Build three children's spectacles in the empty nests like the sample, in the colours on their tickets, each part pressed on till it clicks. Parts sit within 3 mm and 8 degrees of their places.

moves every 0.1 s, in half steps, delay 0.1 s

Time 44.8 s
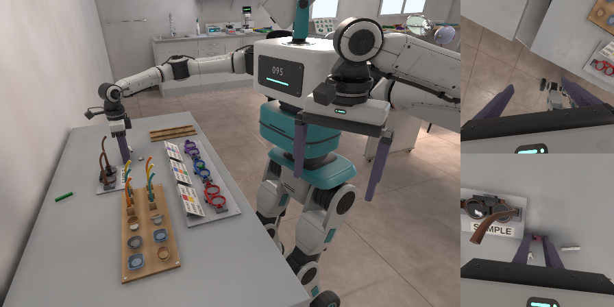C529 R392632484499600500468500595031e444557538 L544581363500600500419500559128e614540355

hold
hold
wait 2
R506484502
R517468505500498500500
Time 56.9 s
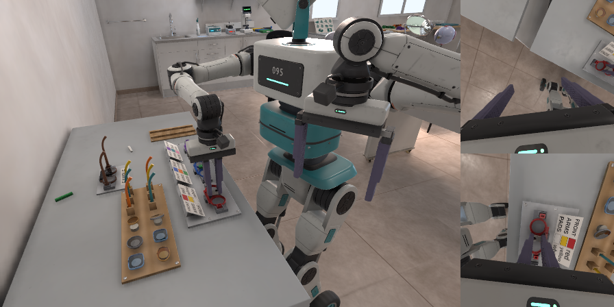C529 R481626420500600500405500468019e454556490 L544581363500600500419500559128e614540355

hold
R500508500
R500514500
R500520500
R501524503
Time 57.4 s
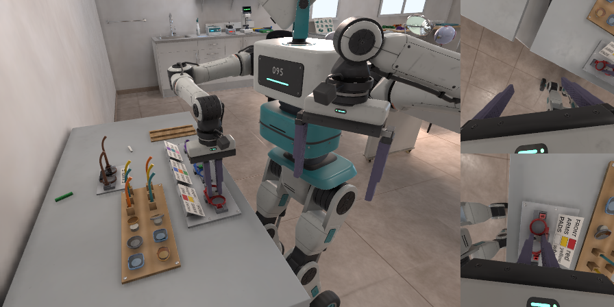C529 R481626419500600499405499468019e454556490 L544581363500600500419500559128e614540355

hold
R501522503
R501510503
R499496502
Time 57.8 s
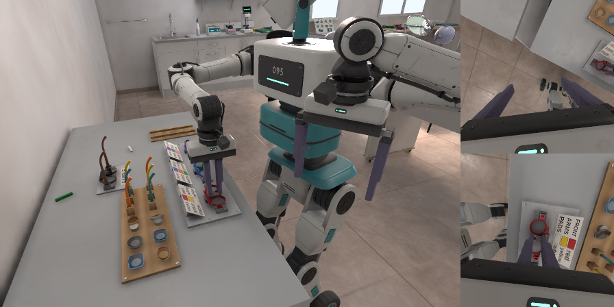C529 R481626419500600499405499468019e454556490 L545581363500600500419500559128e614540355

R501494503
hold
hold
R499498502
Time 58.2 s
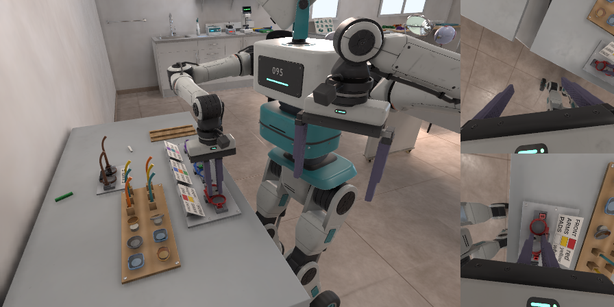C529 R481626419500600499405500468019e453556490 L544581363500600500419500559128e614540355

hold
R499502502502500501500
R499506502502500501510
R499504502502500501509
R499502502
hold
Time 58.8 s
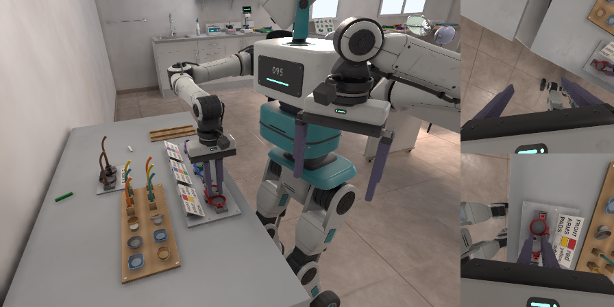C529 R481626420500600500405500468029e454556490 L544581363500600500419500559128e614540355

R500496500 L499504497500500500460
R499480502 L488518488500494500460
R497462507 L473536476500486500460
R491460522 L464552467500470500500
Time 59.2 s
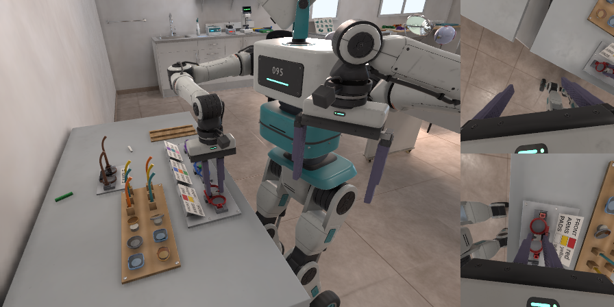C529 R481624420500600500405500468028e453555490 L543583362500600500418500557128e614540355

R484466543 L459566463500456500500
R475466568 L457574462499448502460
R470460585 L459580463499444502460
R468458595 L461582464497446501462
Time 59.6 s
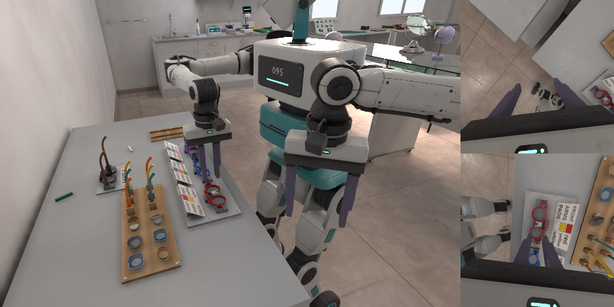C529 R477615432499600499405499468028e447549504 L533599353501600501403501525086e607539352

R468458595 L460580466497452501500e463494491
R468458595 L462572466498464504500
R468458595 L466560468498478504500
R468458595 L480536481499488502500
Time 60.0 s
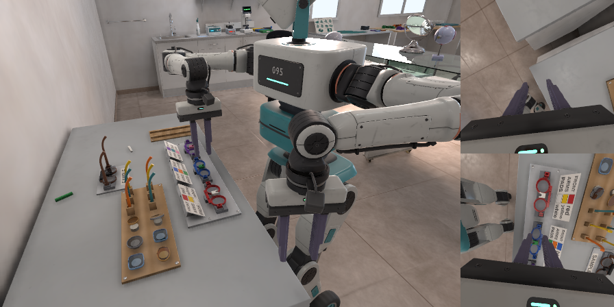C529 R470606450499600499405499468028e444546521 L526614346501600500400501495050e600539351

R466458594
R467460597
R467464597
R465468596e529492600
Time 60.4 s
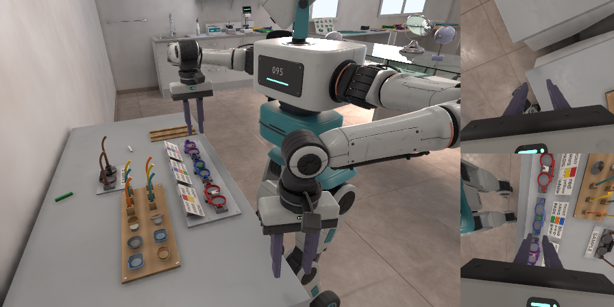C529 R462596474500600499405499468028e446544549 L524619344500600500401500489050e597539350

R465468598e537492596
R466468599
R466468599
R466468599
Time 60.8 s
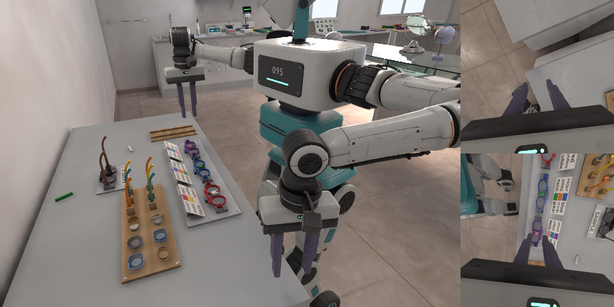C529 R456590493500600499405499468028e453543566 L524619344500600500401500489050e598539350

R465468596
R468470589
R474474576
R483486545
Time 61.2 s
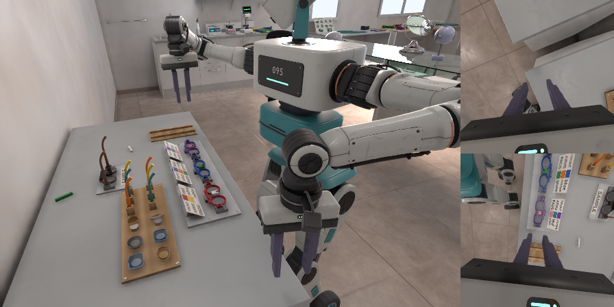C529 R448582517500600499405500468028e467546584 L524619344500600500401500490050e598539350

R494496515
hold
hold
R500500500500500500500
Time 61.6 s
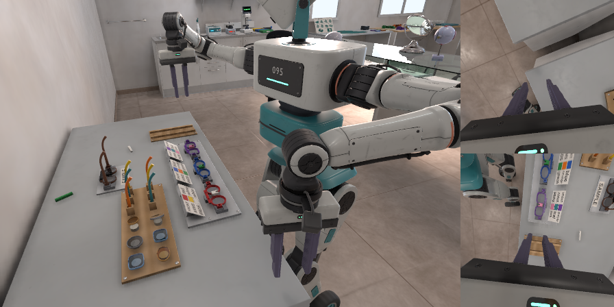C529 R447581520500600500405500468028e468546585 L524619344500600500401500489050e598539350

hold
B500500497
B500500486
B500500472
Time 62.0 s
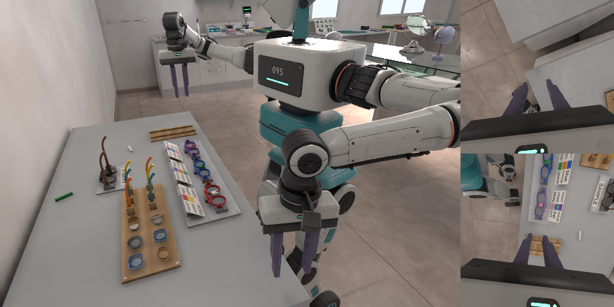C529 R447581521500600500405500468028e468546585 L523619344500600500401500490050e597539350

L497500501 B500500458
B500500446
L497500501 B500500438
R501500503 L499498502500502500500 B500500432
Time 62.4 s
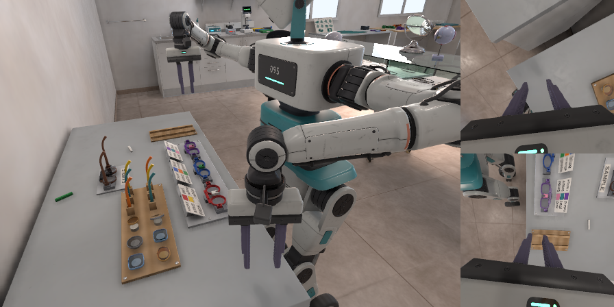C529 R452581534500600500402500480028e481546596 L506619350500600500400500502050e580539347

L499498502 B500500430
B500500431
B500500435
B500500442
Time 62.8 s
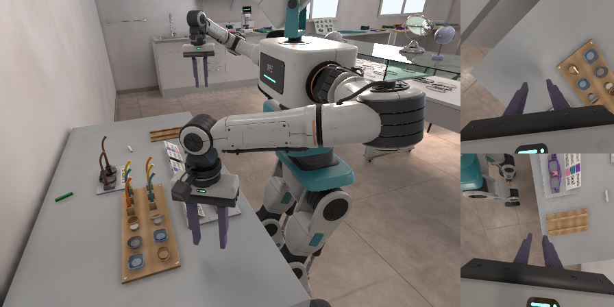C529 R467581560500600500400500504028e514546614 L476619368500600500404500527050e544539348

B500500453
L501502498 B500500466
R499500497 B500500480
L501500498
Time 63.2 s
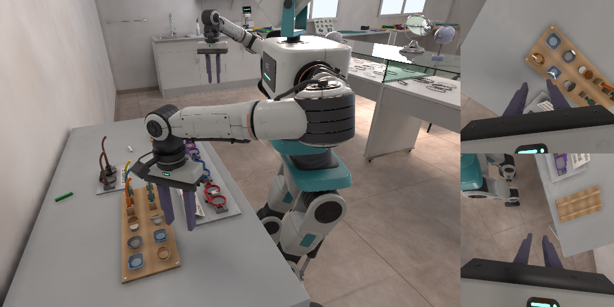C529 R478581571500600500401500516028e527546618 L462619380500600500408500538050e530539350

R499500497 L503500497500498500500
hold
L500500500
hold
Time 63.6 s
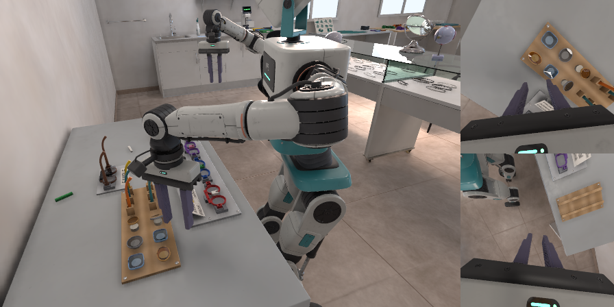C529 R478581572500600500401500517028e528546618 L461619380500600500408500539050e529539350

hold
hold
L479498493500492500500
L457496488500480500500
L449496487500464500500
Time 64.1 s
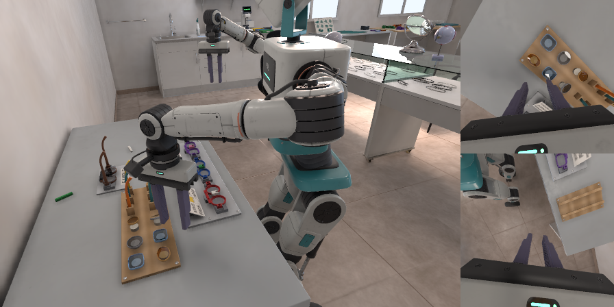C529 R479581572500600500401500517028e528546618 L458619379500600500406500534050e527539351

L447498486500452500500
L447500486500446500500
L450506485499444502500
L451510488499448502500
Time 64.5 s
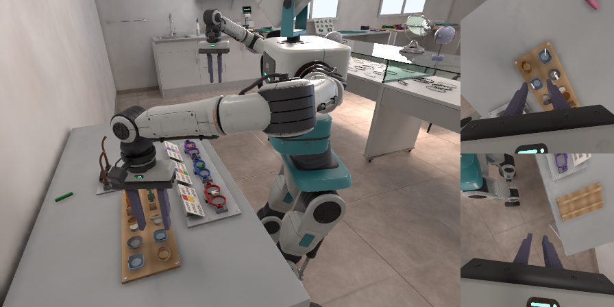C529 R478581572500600500401500517028e528546618 L445619376500600500400501492050e516537357

L452512486499456502500e459496526
L455510487499470502500
L463506491499484502500
L481504494
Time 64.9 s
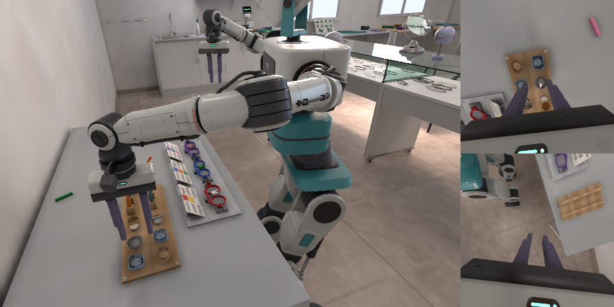C529 R478581572500600500401500517028e528546618 L436621374500600500405500469050e509537361

hold
hold
L500500500500500500500
hold
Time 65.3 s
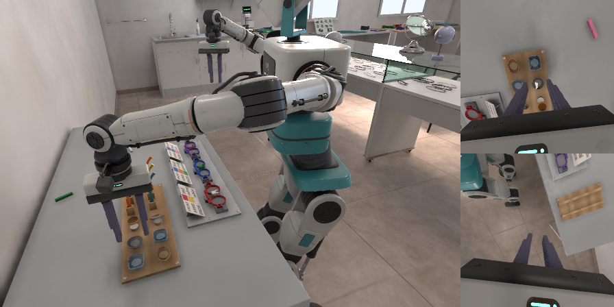C529 R479581572500600500401500517028e528546618 L435621373500600500405500467050e507538362

hold
L499512502
L497526503
L497530501
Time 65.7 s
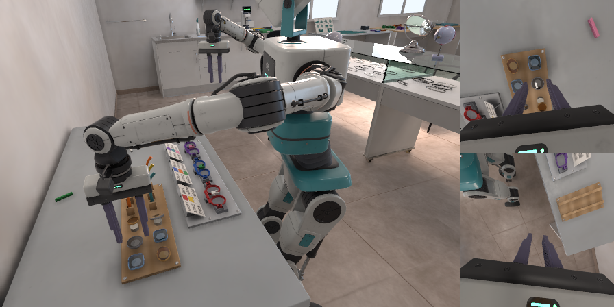C529 R479581572500600500401500517028e528546618 L434623373500600500405500467050e507538362

L500526500
L500514500
L500504500
hold
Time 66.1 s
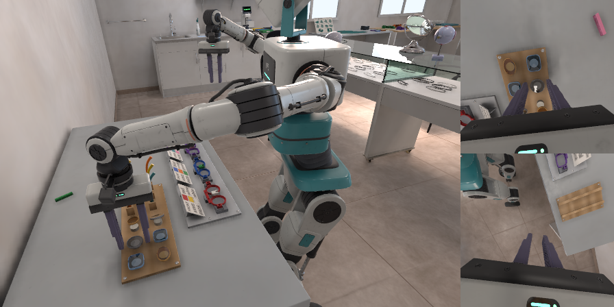C529 R479581572500600500401500517028e528546618 L434628373500600500405500467050e506540363

L500500500500500500488
hold
hold
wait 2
L502500501500500500497
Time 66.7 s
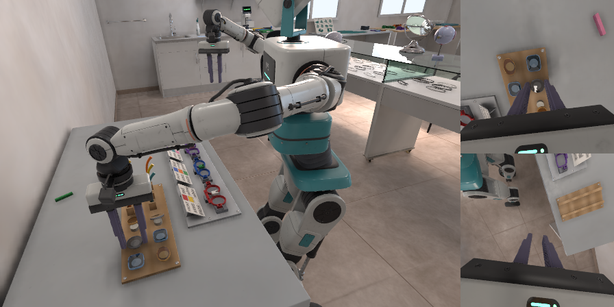C529 R479581572500600500401500517028e528546618 L434628373500600500405500467038e506540363

hold
L500500500500500500496
L498500499500500500490
hold
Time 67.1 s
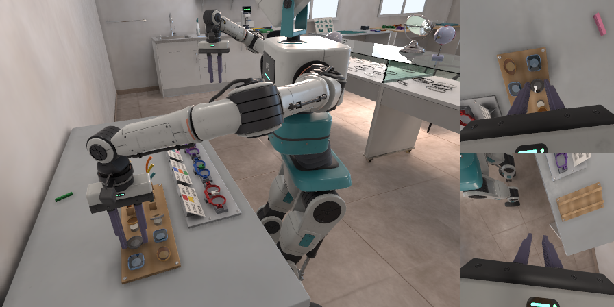C529 R479581572500600500401500517028e528546618 L434628373500600500405500467038e506540363

L500500500
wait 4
L500500500500500500510
L500500500500500500508
hold
hold
hold
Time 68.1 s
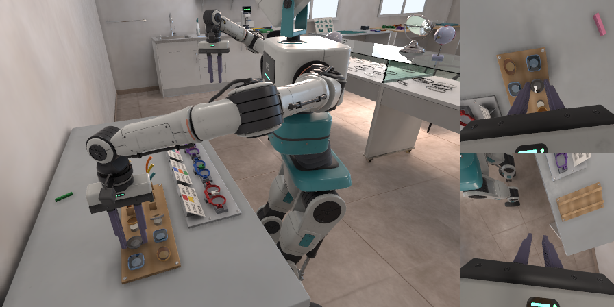C529 R479581572500600500401500517028e528546618 L434628373500600500405500467044e506540363

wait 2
L501502498
L501504498500500500492
L501504498
hold
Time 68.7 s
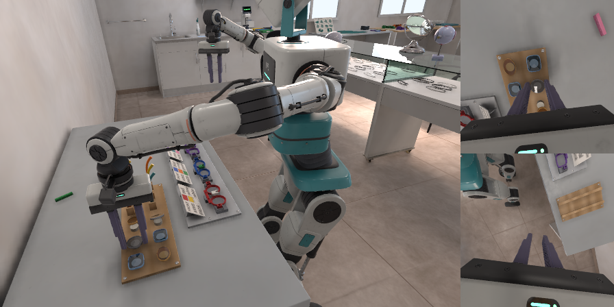C529 R479581572500600500401500517028e528546618 L434628373500600500405500467038e506540363

hold
L502488501
L507474505
L516472513
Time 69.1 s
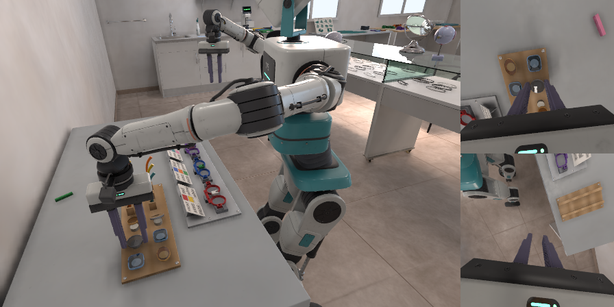C529 R478581572500600500401500517028e528546618 L435625374500600500405500468038e507539362

L532480522
L551482537
L568480549
L576480556
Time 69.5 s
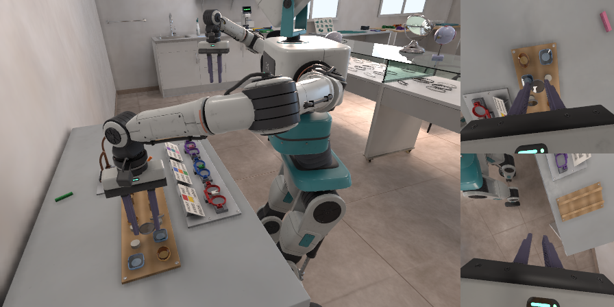C529 R478581572500600500401500517028e528546618 L444621380500600500405500468038e512537359

L578482557
L578486557e538492483
L577492559
L579500560
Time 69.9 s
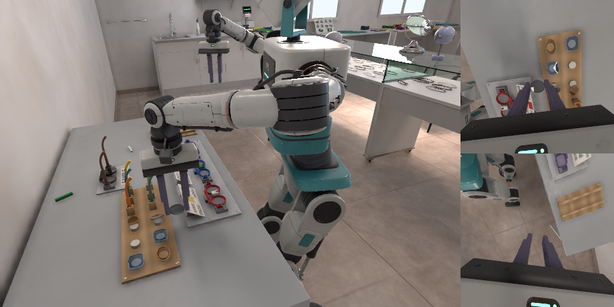C529 R479581572500600500401500517028e528546618 L461617393499600499405499468038e522536354

L578504557
L573508553
L566512550
L551514539
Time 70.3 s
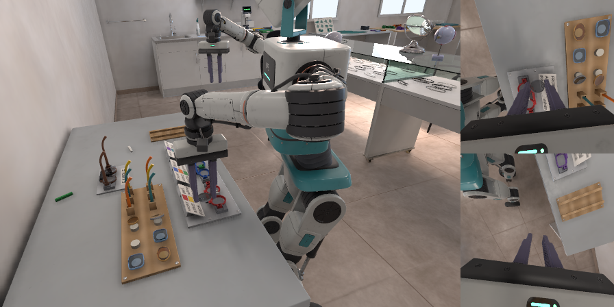C529 R479581572500600500401500517028e528546618 L478619405499600499405499467038e528537351

L536514527
L522516516
L511518509
L505512504
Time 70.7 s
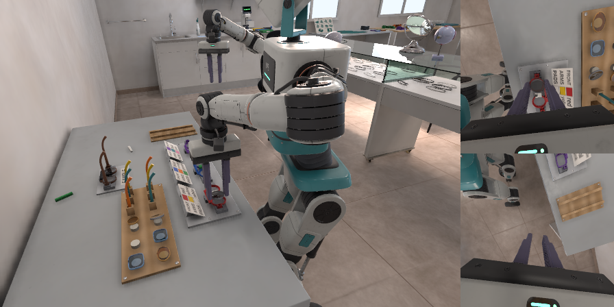C529 R479581572500600500401500517028e528546618 L485622410500600500405500467038e528538351

L500504500
hold
hold
L500506504
L499512508500498500500
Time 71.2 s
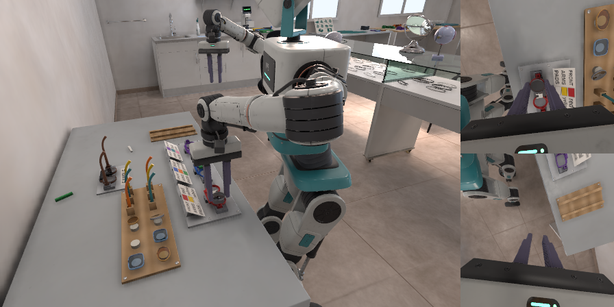C529 R479581572500600500401500517028e528546618 L485623411500600500405500467038e527538351

L499516506
L499514502
L500512500
L500510500500500500506
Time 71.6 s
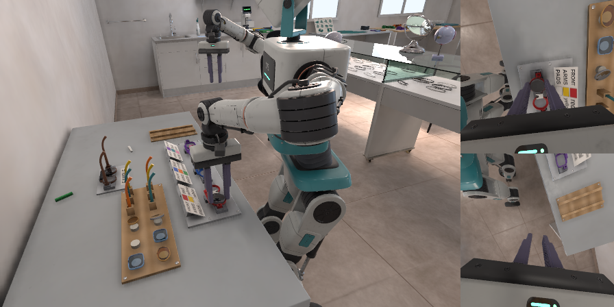C529 R479581572500600500401500517028e528546618 L485626412500600500406500467038e525539352

hold
hold
hold
hold
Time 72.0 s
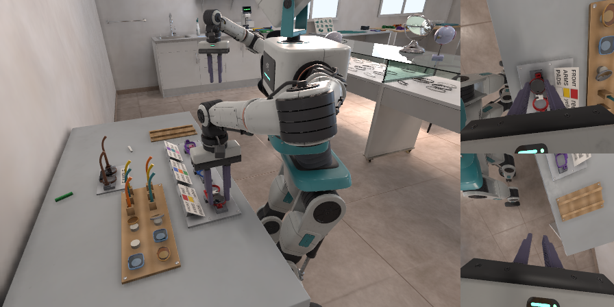C529 R479581572500600500401500517028e528546618 L485627412500600500406500467042e525539352

hold
hold
L500496500
L500490500
L500490500500500500482
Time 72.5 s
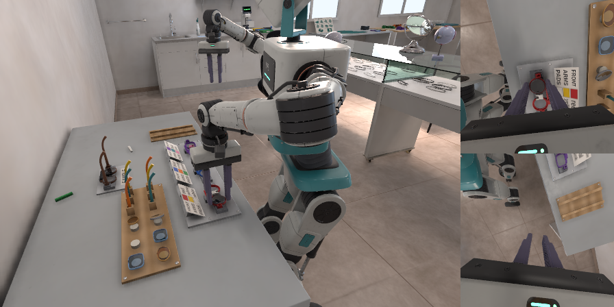C529 R478581572500600500401500517028e528546618 L485626412500600500406500467044e525539352

L500496500
hold
hold
hold
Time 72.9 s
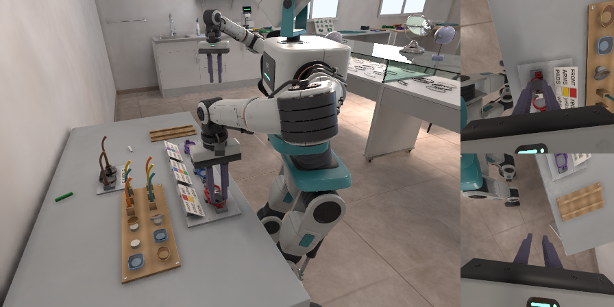C529 R479581572500600500401500517028e528546618 L485626412500600500406500467026e525539352

hold
L500504500
L500510500
L501510498
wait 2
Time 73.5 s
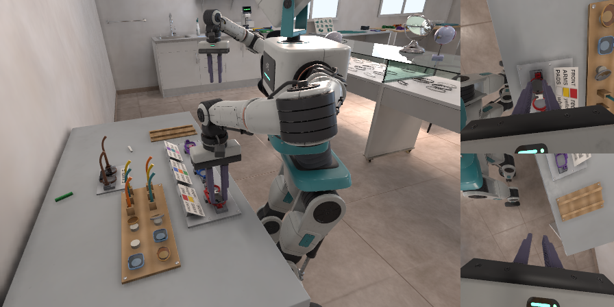C529 R479581572500600500401500517028e528546618 L485626412500600500406500467026e525539352

L500514500
L500522500
L501530498e496518498
L501536498e497522497
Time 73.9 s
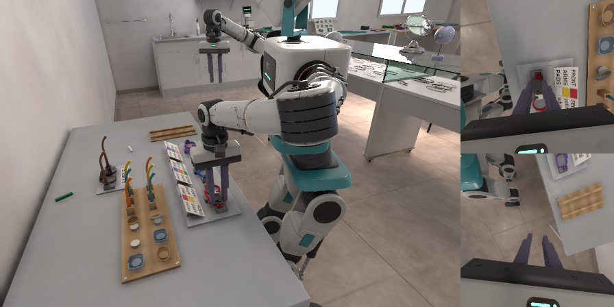C529 R479581572500600500401500517028e528546618 L485627412500600500406500467026e525539352

hold
L496502498500500500500
hold
hold
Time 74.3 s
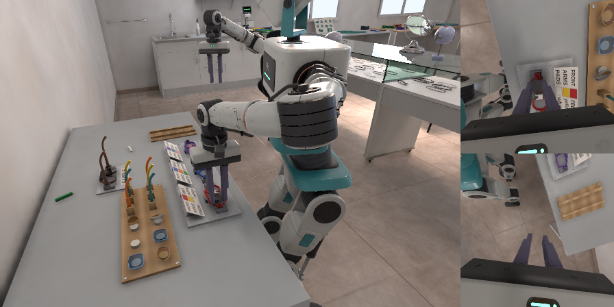C529 R479581572500600500401500517028e528546618 L484627412500600500406500467026e525540352

hold
hold
L504504502
L506504501
hold
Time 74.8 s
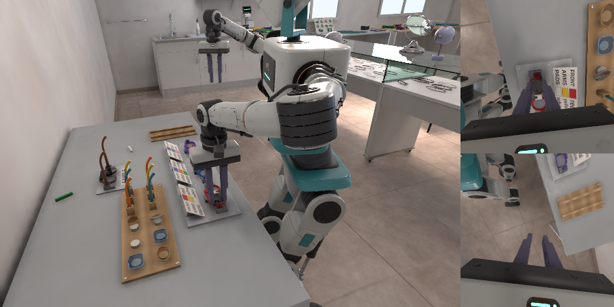C529 R478581572500600500401500517028e528546618 L484627412500600500406500467026e525541351

hold
L504488500
L501470498
L488468497
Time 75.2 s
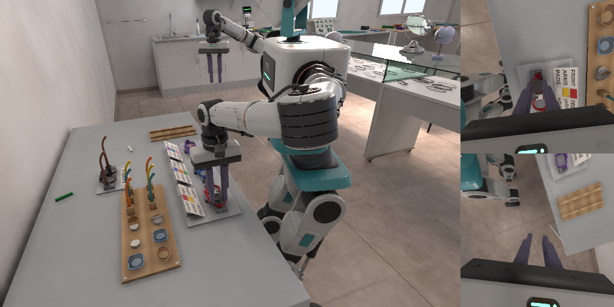C529 R478581572500600500401500517028e528546618 L485625411500600500406500467026e526540351

L478480495500500500524
L451482488
L424482478
L413488474e460484522
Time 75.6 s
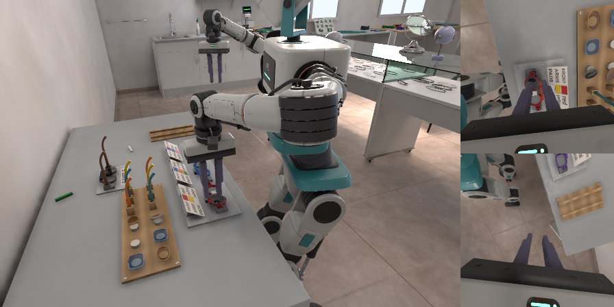C529 R479581572500600500401500517028e528546618 L479620410500600500406500467026e525539352

L410494472e457484525
L409496474
L413500476
L423508478
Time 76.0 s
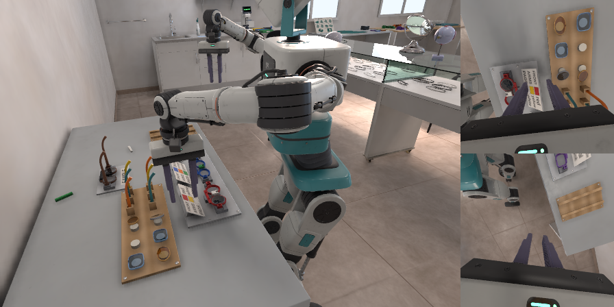C529 R479581572500600500401500517028e528546618 L459618404500600500406501467050e515536357

L436516481
L452520486
L465520489
L481512494
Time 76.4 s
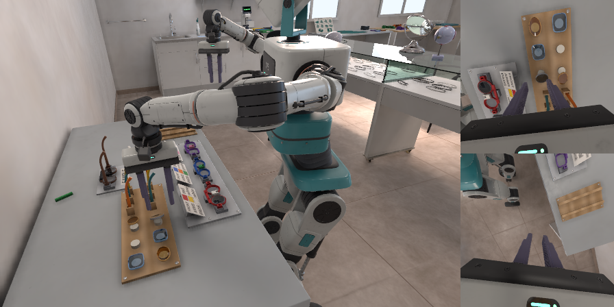C529 R478581572500600500401500517028e528546618 L444621400500600500406501467050e507537362

hold
hold
L500500500
L500502500
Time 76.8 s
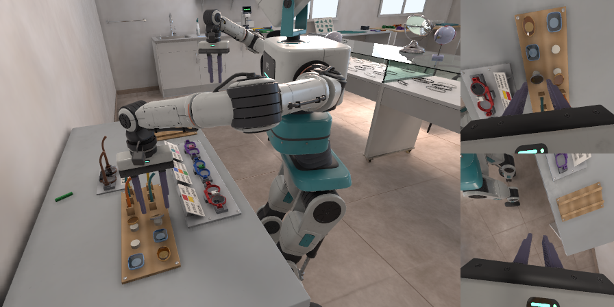C529 R479581572500600500401500517028e528546618 L442623399500600500406500467050e506538363

L502514496
L502526494
L502528496
L501524498
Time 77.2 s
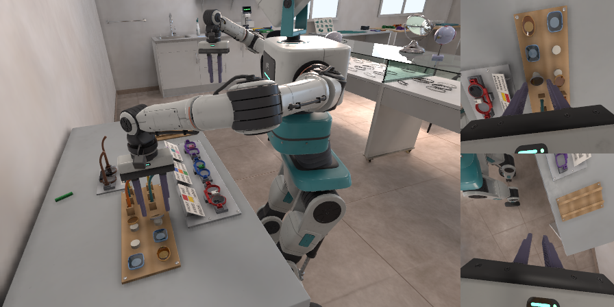C529 R479581572500600500401500517028e528546618 L442626399500600500406500467050e506539363

L500514500
L500506500
hold
L500500500500500500487
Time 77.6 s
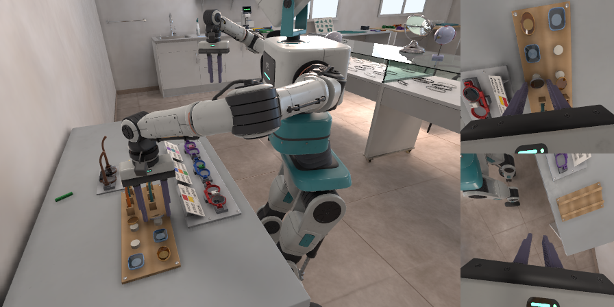C529 R479581572500600500401500517028e528546618 L442629398500600500406500467050e505541363

hold
hold
hold
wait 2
L502492496
